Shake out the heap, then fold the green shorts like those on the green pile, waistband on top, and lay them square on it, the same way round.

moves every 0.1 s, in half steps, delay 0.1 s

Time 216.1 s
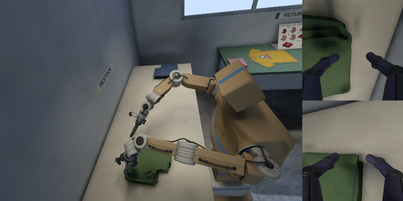C539 R440723442444579476508534594052t500465646i500534647e524650488 L435723382464591520407463504053t500535646i500465646e519659354

hold
hold
R504492498t500494500i500506500 L511492496t500506500i500494500
R506484499500500497500t500482500i500518500 L512486494501498498500t500518500i500482500
R512470501499500494500t500471500i500528500 L517476491500498497500t500529500i500471500
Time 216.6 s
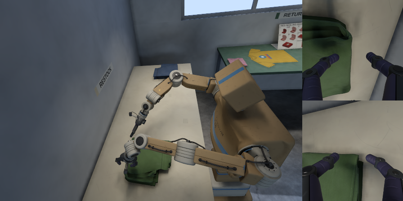C539 R440723442444579476508534594054t500464646i500535647e524650488 L435723382465591520407463504055t500536646i500464646e519658354

R517460501501498493500t500466499i500530500 L525468491498500496500t500530500i500467500
R523454500499496492500t500478499i500524499 L530460488499500494500t500520500
R526450500499498492500 L534460486501500493500
R530448501500498490500t500498500 L538462484501500493500t500505499
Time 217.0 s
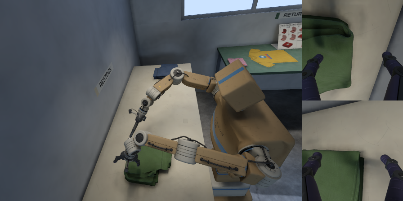C539 R443716442449582474508535593125t500427646i500569647e526645489 L438716381467592519406466503125t500570647i500429647e519652352

R534448499500496490500 L541464484499498492500
R538452497499496492500 L542468482496500492500t500501500
R541454496499498492500 L544470483495502491500
R545456495501498493500 L546472483494502488500
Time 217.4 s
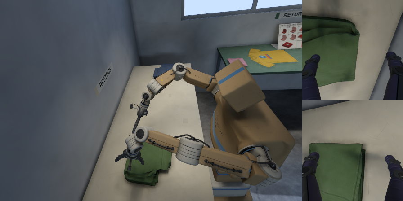C539 R450705442455585473509535593126t500425646i500574646e529638491 L445709378472594518404471504126t500575646i500426647e521642346

R549456493501498493500 L548472484494500488500
R556456493501498493500 L552474482496500489500
R560458491499498492500e523468510 L555476482496502489500
R564458489499496492500 L558478482494502488500
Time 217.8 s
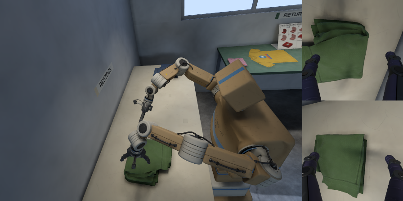C539 R460696441459587472509534594126t500425646i500574646e534631494 L455703375479597515403478505126t500574647i500426647e523635342

R566460491501496493500 L559480480493502489500
R563466491501498493500 L555484482495500491500
R559470490499498494500 L549488483496500492500e512478484
R542480492499498494500 L537492488498502493500
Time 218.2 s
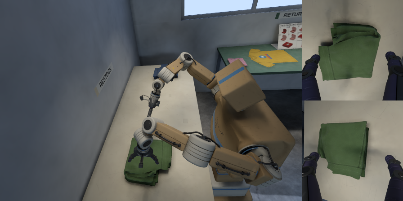C539 R474688439464589471509534594126t500425646i500574646e539624497 L466699371486598511401485507126t500574647i500426647e526628336

R527488495 L523494493
R512492497 L512498497498500496500
hold
L503498500500500500500
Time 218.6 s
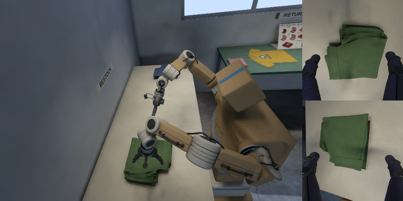C539 R480685438466589471509534594126t500425646i500574646e542623499 L471698369490599510401489508126t500574647i500426647e528626334

hold
hold
hold
hold
L503498500
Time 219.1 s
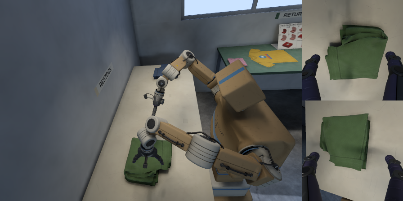C539 R480685438466590471509534594126t500425646i500574646e542622499 L471698369490599510401489508126t500574647i500426647e528626334

R502498497 L502498501
hold
hold
R503498500 L503498500
hold
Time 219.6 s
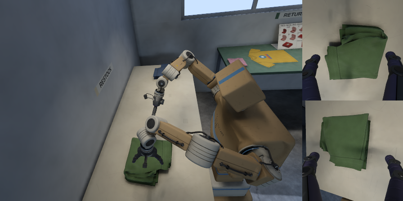C539 R480685437467590471509534594126t500425646i500574646e542623498 L471698369490599510401489508126t500574647i500426647e528626335

hold
hold
hold
hold
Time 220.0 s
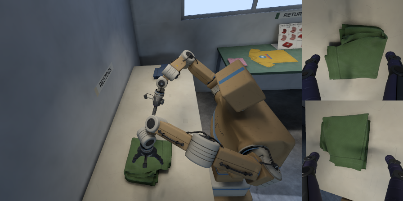C539 R480686438467590471509534594126t500425646i500574646e542623498 L471698370490599510401489508126t500574647i500426647e528626335

hold
hold
hold
hold
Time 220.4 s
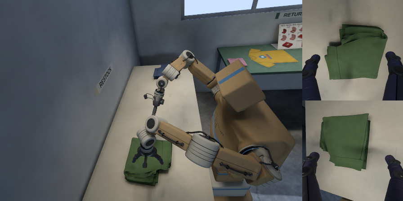C539 R480686438467590471509534594126t500425646i500574646e542623498 L471698370490599510401489508126t500574647i500426647e528626335

done
